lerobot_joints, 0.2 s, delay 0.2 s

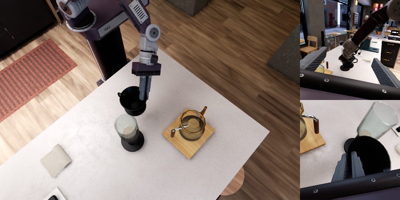R joints -14 42 101 108 -44 86, 549 -244 1064, 41 -58 -70, -36 -81 46, 10. L joints 41 15 131 71 97 22, 364 127 1297, 37 -93 -7, -92 -36 -17, 110. Torso joints 772. Camera 877 -487 1849, -34 29 -90, 70 71 -4
{"right_j1.pos": -14.0, "right_j2.pos": 41.9, "right_j3.pos": 101.3, "right_j4.pos": 108.2, "right_j5.pos": -44.4, "right_j6.pos": 86.3, "right_grip.pos": 9, "left_j1.pos": 41.3, "left_j2.pos": 14.9, "left_j3.pos": 131.3, "left_j4.pos": 71.4, "left_j5.pos": 97.3, "left_j6.pos": 22.3, "left_grip.pos": 100, "t1.pos": 771.7}

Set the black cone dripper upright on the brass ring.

{"right_j1.pos": -14.7, "right_j2.pos": 43.9, "right_j3.pos": 85.4, "right_j4.pos": 115.7, "right_j5.pos": -39.1, "right_j6.pos": 61.6, "right_grip.pos": 0, "left_j1.pos": 41.4, "left_j2.pos": 14.9, "left_j3.pos": 131.3, "left_j4.pos": 71.4, "left_j5.pos": 97.3, "left_j6.pos": 22.3, "left_grip.pos": 100, "t1.pos": 771.8}
